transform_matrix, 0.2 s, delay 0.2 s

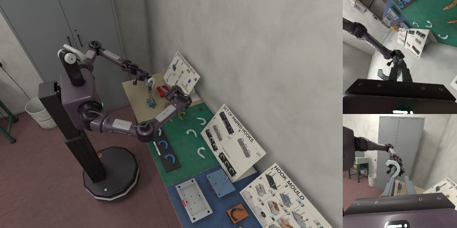R 558 -54 342, -34 94 0, 91 33 27, 26. L 503 42 310, 33 -94 -9, 77 33 -55, 11. Base. Camera 205 -1024 1207, 26 62 -74, 92 -39 0
right matrix: -0.253 0.906 -0.339 0.558 -0.089 0.327 0.941 -0.054 0.963 0.269 -0.002 0.342; gripper: 0.026
left matrix: -0.540 0.772 0.334 0.503 -0.114 0.327 -0.938 0.042 -0.834 -0.545 -0.088 0.310; gripper: 0.011
base: 0.000 0.000 0.000

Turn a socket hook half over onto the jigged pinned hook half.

right matrix: -0.251 0.907 -0.338 0.557 -0.089 0.326 0.941 -0.046 0.964 0.267 -0.001 0.346
left matrix: -0.494 0.800 0.342 0.524 -0.178 0.291 -0.940 0.014 -0.851 -0.525 -0.001 0.308; gripper: 0.000
